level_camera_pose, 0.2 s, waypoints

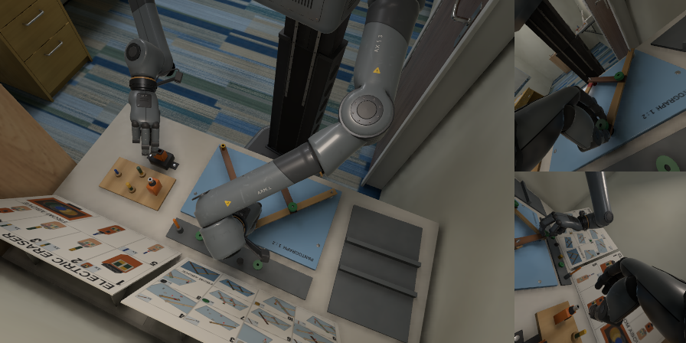R -260 706 452, -18 88 -44, 25 -39 -89, 30, tips 17 23 123, 26 70 124, 6 70 124, -13 40 67. L 0 817 278, 0 100 1, -34 1 -94, 16, tips 16 -30 123, 25 -63 125, 6 -62 124, -14 -43 56. Base. Camera 1696, 2 88 47, 100 -3 0
R435677363482588456525461411030t500500500i500500500m500500500r500500500 L500704320500600501466501406016t500500500i500500500m500500500r500500500 B500500500

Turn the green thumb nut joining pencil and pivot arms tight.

R435676363482588456525461411031i500501501r500500499 L500704320501600501467501406000t501492498i500505498m500503499r500501501
